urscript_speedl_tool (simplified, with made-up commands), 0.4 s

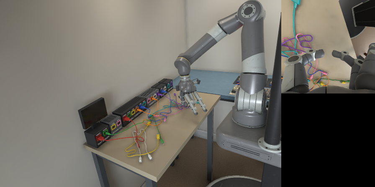R 214 606 1110, 4 99 -11, 37 -11 -92, 22, tips 0 -23 158, 30 124 158, 0 21 160, -30 124 158. Base. Camera 653, -5 40 92, 99 13 0

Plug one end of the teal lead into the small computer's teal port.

speedl(in_tool([-0.098, -0.076, -0.036, 0.04, 0.04, -0.37]), a=5)
rq_move(218)
set_thumb([0.000, 0.001, 0.002])
set_index([0.000, 0.000, 0.000])
set_middle([0.000, -0.003, 0.000])
set_ring([0.000, 0.000, 0.000])
set_base([0.000, 0.000, 0.000])
